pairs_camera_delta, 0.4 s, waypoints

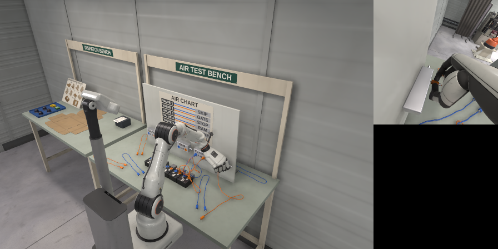R 239 303 1746, 25 73 64, 70 31 -64, 0, tips 25 51 154, 27 79 157, 10 64 89, -14 61 80, -31 59 72. Base. Camera 2063, -2 -89 -46

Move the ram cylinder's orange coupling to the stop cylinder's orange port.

position x=+6 y=-5 z=+8 rotation rx=+0.0 ry=-0.2 rz=-0.1 thumb thumb_x=+4 thumb_y=+20 thumb_z=-10 index index_x=+3 index_y=-20 index_z=-12 middle middle_x=+0 middle_y=+0 middle_z=+0 ring ring_x=+0 ring_y=+0 ring_z=+0 little little_x=+1 little_y=+0 little_z=+0 | base forward=+0 left=+0 turn_left=+0.0
